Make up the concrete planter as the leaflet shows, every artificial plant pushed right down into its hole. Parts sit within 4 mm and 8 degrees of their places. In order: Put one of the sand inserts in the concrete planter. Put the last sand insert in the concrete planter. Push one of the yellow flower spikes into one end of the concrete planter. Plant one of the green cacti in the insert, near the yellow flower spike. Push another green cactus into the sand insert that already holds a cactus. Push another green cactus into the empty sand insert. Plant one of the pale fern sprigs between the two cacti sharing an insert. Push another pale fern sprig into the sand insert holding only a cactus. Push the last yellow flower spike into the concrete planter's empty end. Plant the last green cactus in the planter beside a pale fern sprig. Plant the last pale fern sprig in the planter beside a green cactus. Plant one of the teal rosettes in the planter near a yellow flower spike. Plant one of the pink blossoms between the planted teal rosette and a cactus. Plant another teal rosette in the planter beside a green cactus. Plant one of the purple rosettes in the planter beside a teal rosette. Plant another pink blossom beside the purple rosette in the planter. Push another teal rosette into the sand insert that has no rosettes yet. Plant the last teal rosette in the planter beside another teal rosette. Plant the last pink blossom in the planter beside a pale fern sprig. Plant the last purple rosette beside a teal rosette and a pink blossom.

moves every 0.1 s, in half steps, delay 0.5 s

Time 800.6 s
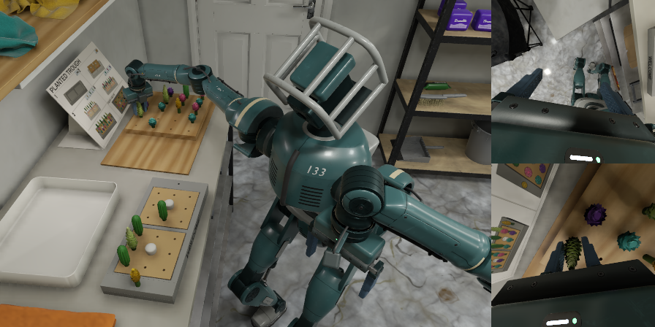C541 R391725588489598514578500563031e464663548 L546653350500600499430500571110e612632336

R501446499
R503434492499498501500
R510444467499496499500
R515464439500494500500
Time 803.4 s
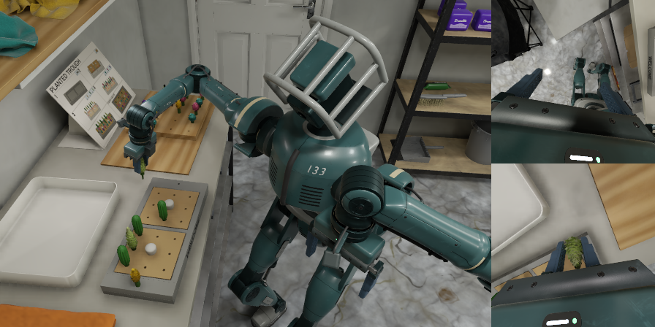C541 R417711481484598507539500592031e459661544 L546653350500600499430500571110e612632336

R515510445500494500500e472504449
R508510466
R503506486
hold
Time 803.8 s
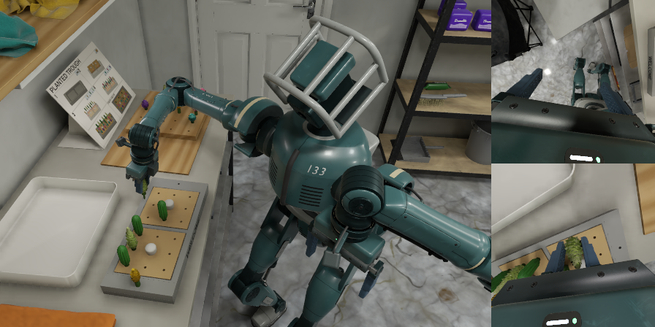C541 R423711458483598506531500595031e445666529 L546653350500600499430500571110e612632336

hold
hold
hold
hold
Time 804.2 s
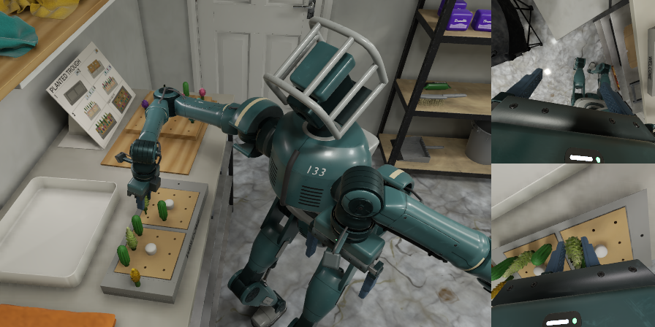C541 R426713446483598506527499596031e438668517 L546653350500600499430500571110e612632336

R499500501
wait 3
R501506501508500494500
R503512503516500490500
R501520501514500491500
R500524500
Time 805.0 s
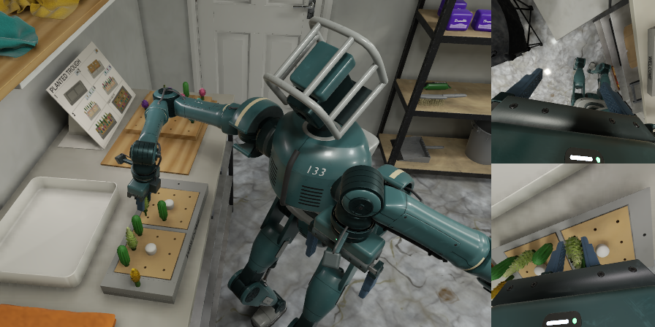C541 R426714445483598505527500596031e438668517 L546653350500600499430500571110e612632336

R500526500
R500528500
R500526500
R500520500
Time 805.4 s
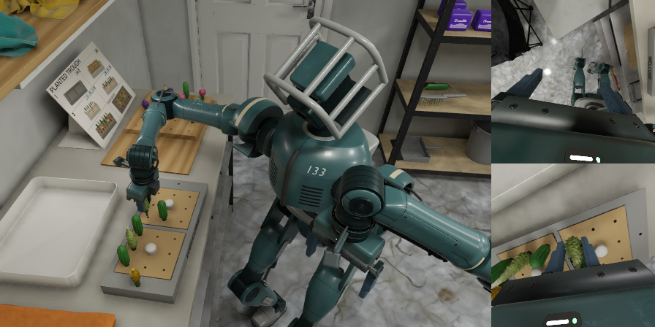C541 R426715446487598512527492596031e437669515 L546653350500600499430500571110e612632336

R501512501
hold
hold
R500506500501500499510
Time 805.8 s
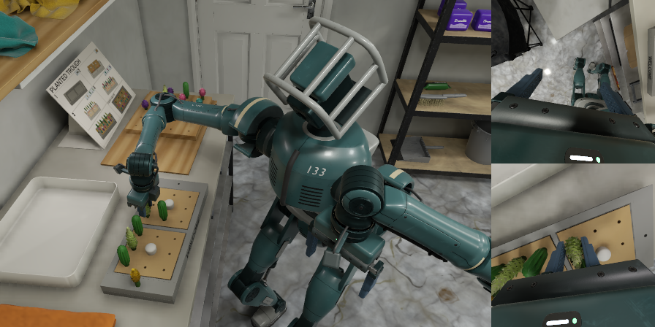C541 R426721446488598513527490596031e436670513 L546653350500600499430500571110e612632336

hold
hold
hold
R500496500
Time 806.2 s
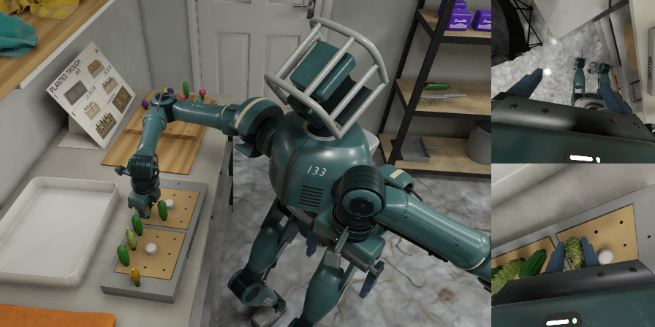C541 R426722446487598513527491596031e436671514 L546653350500600499430500571110e612632336

R500480500499500501500
R500458500
R500428500
R499408501
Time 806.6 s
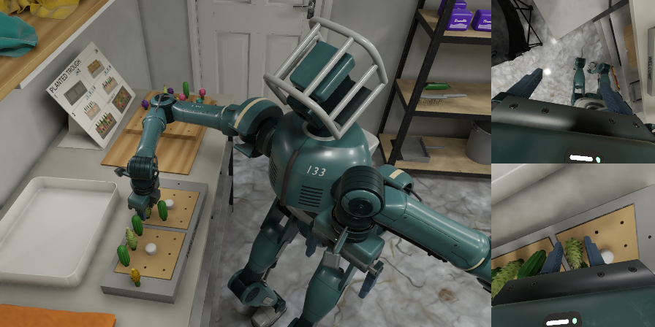C541 R426723446488598514527490596041e436671513 L546653350500600499430500571110e612632336

R500406508500502500500
R501420521499504499500
R503450551499506499500
R502480581499508499500
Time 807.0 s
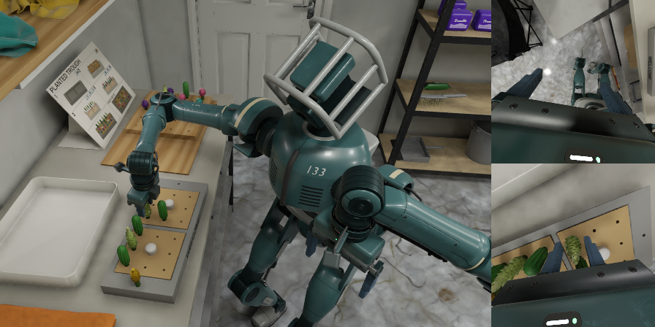C541 R426717446487598513527491596041e436670513 L546653350500600499430500571110e612632336

R502498600497512500500
R503506607497512500500
R504508612499514499500
R503506613497516497500
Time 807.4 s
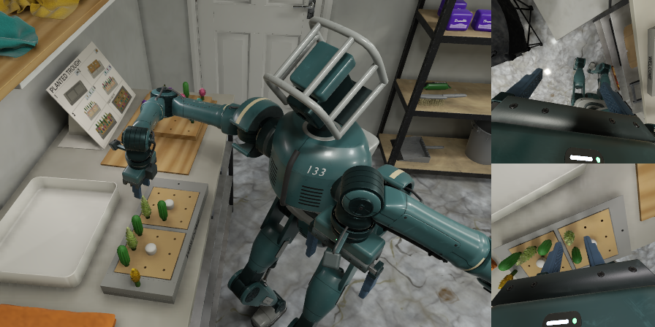C541 R427699449488599512529492595041e436666514 L546653350500600499430500571110e612632336

R503506613497516497500
R503506613497516497500e599494573
R504506612497518497500
R503508613496518499500e605482551
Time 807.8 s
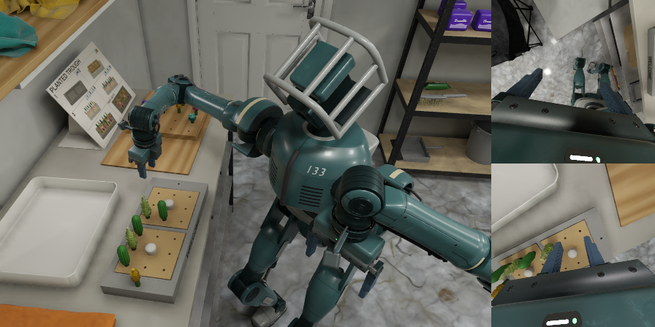C541 R427699470489599511536494593041e447664532 L546653350500600499430500571110e612632336

R503508613496518499500
R503504613496520499500
R502504612497520497500
R502508615497520497500
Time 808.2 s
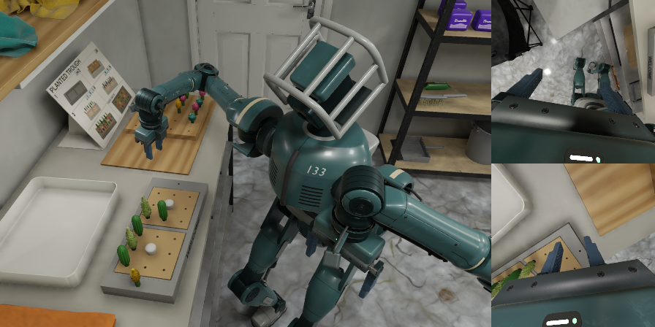C541 R428700493492599509547495588041e467662550 L546653350500600499430500571110e612632336

R504508612497518497500e559506511
R504506612497518500500e550508507
R503506613497520500500e541504504
R503508613497520497500e531504503
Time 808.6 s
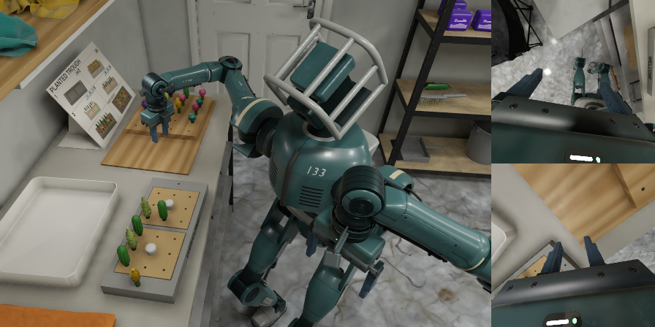C541 R429702517494600507559498581041e488659559 L546653350500600499430500571110e612632336

R503506610497518497500
R503506610499516499500
R503506613499516499500
R502506612497514500500
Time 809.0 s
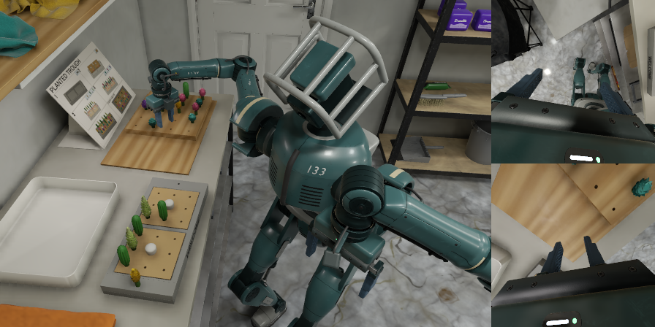C541 R429703540497600504569499572041e501659561 L546653350500600499430500571110e612632336

R500508610497514500500e480508500
R500510610499512499500
R502512600499510499500
R502512583501508499500
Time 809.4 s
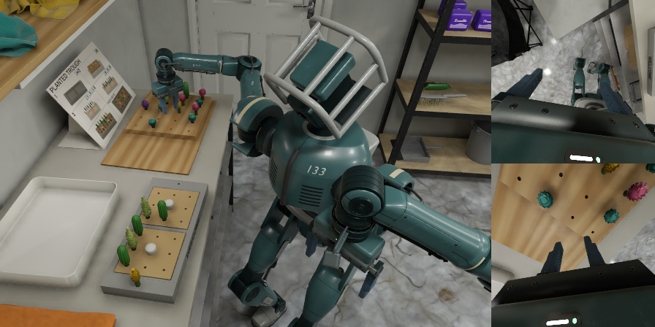C541 R430705564499600502578500563041e505659562 L546653350500600499430500571110e612632336

R500512557501506499500
R497512534
R497506514
R499502504501500501500
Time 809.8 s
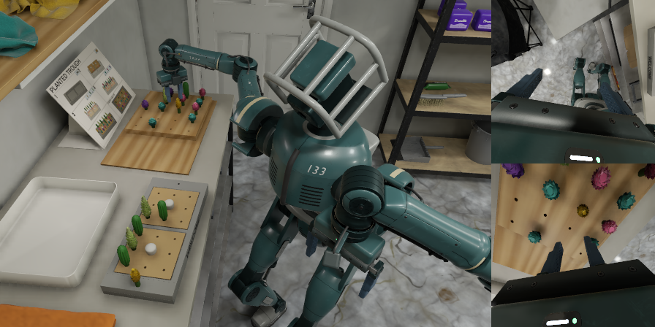C541 R431707587500600499583501555041e502660561 L546653350500600499430500571110e612632336

hold
hold
R496518499
R497536497
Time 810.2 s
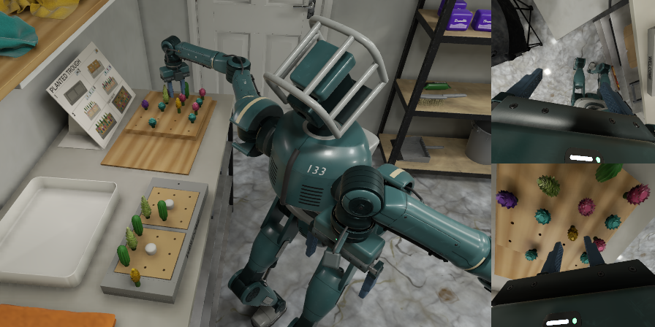C541 R431709598501600499585500552041e496660561 L546653350500600499430500571110e612632336

R497554497
R500560500
R500552500e500526500
R499534499e500520500
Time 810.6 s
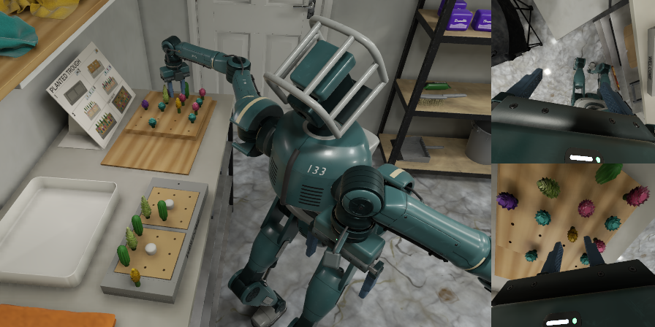C541 R431710598500600499585500552041e496660561 L546653350500600499430500571110e612632336

R499516499e501514499
Re500502500
hold
R501500501500500500460
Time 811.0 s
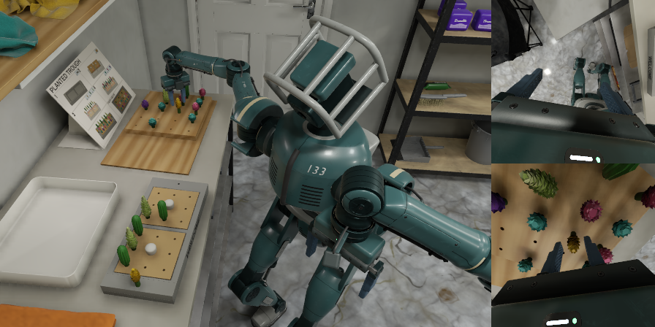C541 R431721598500600499585500552041e496664561 L546653350500600499430500571110e612632336

R500498500
hold
hold
hold
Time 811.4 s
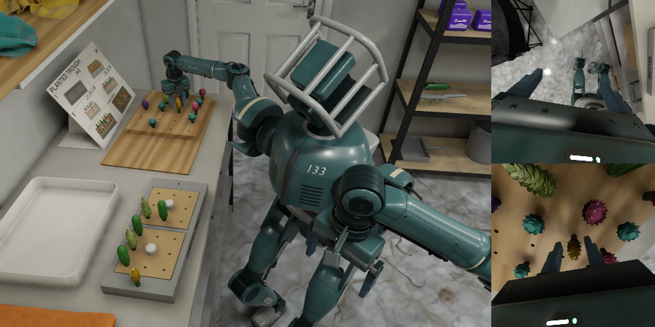C541 R431724598500600499585500552041e496667561 L546653350500600499430500571110e612632336

hold
R500498500
R500484500
R500466500
